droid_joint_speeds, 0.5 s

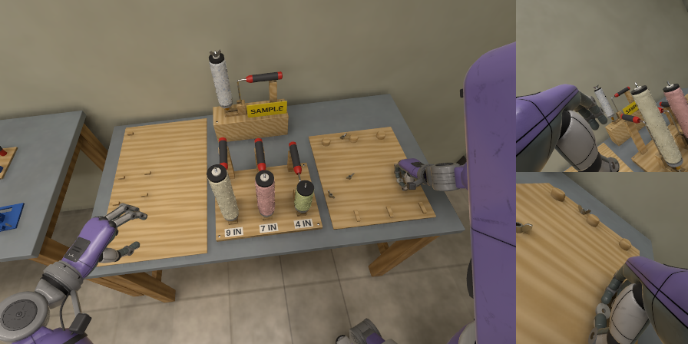R joints 48 79 -70 98 14 -35 93, 406 -460 4, 1 0 -100, 91 -42 1, 8, tips 17 29 107, 18 60 108, 7 43 74, -10 41 66. L joints 54 55 -5 78 115 -71 -53, 550 335 312, 27 -53 -81, -58 58 -57, 51, tips 15 -14 124, 24 -80 125, 6 -79 125, -10 -40 66. Torso joints 448. Base. Camera 212 189 861, 49 -24 -84, -51 -86 -6

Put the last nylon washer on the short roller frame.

[0.04, 0.10, 0.03, 0.13, 0.11, -0.05, -0.07, 1.00, 0.000, 0.005, -0.004, 0.002, -0.003, -0.004, 0.000, 0.000, -0.009, 0.000, 0.001, -0.008, 0.00, 0.00, 0.00, 0.00, 0.00, 0.00, 0.00, 0.47, 0.000, 0.000, 0.000, 0.000, 0.000, 0.000, 0.000, 0.000, 0.000, 0.000, 0.000, 0.000, 0.000, 0.000, 0.000, 0.000]
